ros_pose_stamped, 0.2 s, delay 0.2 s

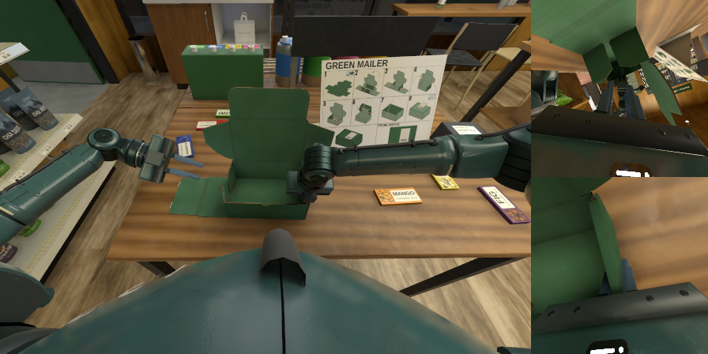R 455 -85 21, 30 1 -95, 2 -100 0, 9. L 449 204 118, 2 -92 -39, 79 -23 56, 21. Base. Head 3 50. Camera 105 5 516, 64 4 -77, 6 -100 0
right_pose: {position: {x: 0.4555, y: -0.0846, z: 0.0211}, orientation: {x: -0.988, y: -0.011, z: -0.152, w: 0.004}}
right_gripper: {position: 0.0089}
left_pose: {position: {x: 0.4492, y: 0.2040, z: 0.1176}, orientation: {x: 0.747, y: 0.374, z: -0.238, w: 0.496}}
left_gripper: {position: 0.0207}
base: {forward: 0.0000, left: 0.0000, turn_left: 0.000}
head: {pan: 0.057, tilt: 0.875}

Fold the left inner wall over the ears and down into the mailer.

right_pose: {position: {x: 0.4572, y: -0.0871, z: 0.0160}, orientation: {x: -0.988, y: -0.012, z: -0.157, w: 0.004}}
right_gripper: {position: 0.0000}
left_pose: {position: {x: 0.4494, y: 0.2232, z: 0.1141}, orientation: {x: 0.820, y: 0.279, z: -0.154, w: 0.475}}
left_gripper: {position: 0.0137}
base: {forward: 0.0001, left: 0.0000, turn_left: 0.000}
head: {pan: 0.056, tilt: 0.874}
